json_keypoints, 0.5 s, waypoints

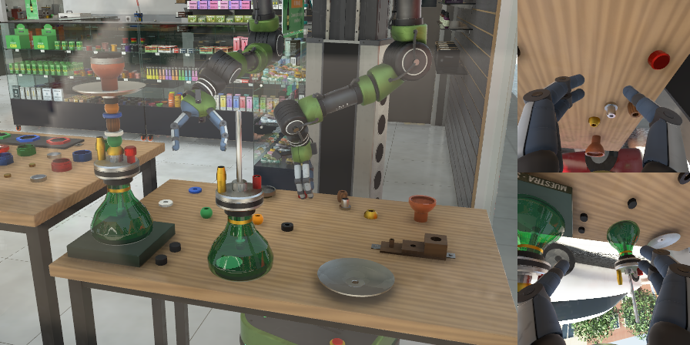R 469 -123 931, 49 41 -77, -64 77 0, 101, tips 0 -60 145, 12 58 146, -12 58 147. L 188 37 760, -5 18 -98, -95 -32 -1, 55, tips 0 37 145, 12 -35 147, -12 -35 147. Base. Camera 1451 727 1277, -79 -54 -31, -56 83 0
{"right": {"points": [409.6, -172.6, 1023.1, 507.5, -169.3, 931.1, 429.9, -76.4, 931.5], "thumb": [0.0, -59.8, 144.9], "index": [11.5, 58.3, 146.1], "middle": [-11.5, 58.5, 146.8]}, "left": {"points": [194.1, 15.1, 877.4, 152.1, 24.8, 759.3, 223.2, 48.9, 759.8], "thumb": [0.0, 36.8, 145.3], "index": [11.5, -35.3, 146.7], "middle": [-11.5, -35.4, 146.8]}, "base": [0.0, 0.0, 0.000]}

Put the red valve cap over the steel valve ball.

{"right": {"points": [409.7, -172.5, 1023.0, 507.5, -169.0, 931.1, 430.1, -76.5, 931.4], "thumb": [0.0, -59.5, 145.0], "index": [11.5, 58.0, 146.2], "middle": [-11.5, 58.4, 146.4]}, "left": {"points": [172.3, -23.3, 876.6, 125.5, -22.7, 759.9, 187.3, 19.6, 759.4], "thumb": [0.0, 36.6, 146.0], "index": [11.5, -35.1, 147.0], "middle": [-11.5, -35.8, 146.9]}, "base": [0.1, 0.0, 0.000]}
